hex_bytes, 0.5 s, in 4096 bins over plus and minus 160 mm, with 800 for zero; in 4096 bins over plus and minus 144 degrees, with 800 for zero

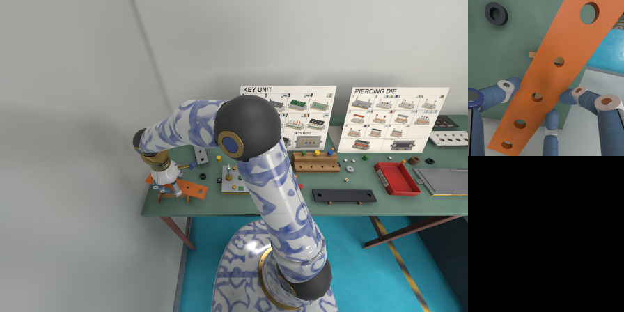R -225 601 318, 1 100 0, -30 0 -95, 44, tips 0 -42 147, 16 18 143, -15 18 143. Base. Camera 687, 0 79 61, 100 0 0

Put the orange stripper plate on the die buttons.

9936E171F7FF7FB921CC48008008008008008007F37F67FE800800800
